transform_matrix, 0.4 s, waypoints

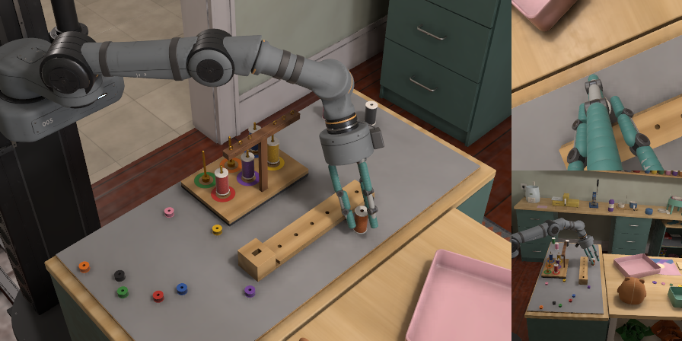R 731 362 52, 46 -8 -88, 29 -93 23, 42. Camera 1376 -485 1136, -56 48 -67, 66 75 -2
matrix: 0.841 0.287 0.460 0.731 0.361 -0.929 -0.081 0.362 0.403 0.235 -0.884 0.052; gripper: 0.042

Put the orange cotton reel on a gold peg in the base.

matrix: 0.840 0.287 0.460 0.732 0.361 -0.929 -0.080 0.362 0.404 0.233 -0.884 0.051; gripper: 0.028
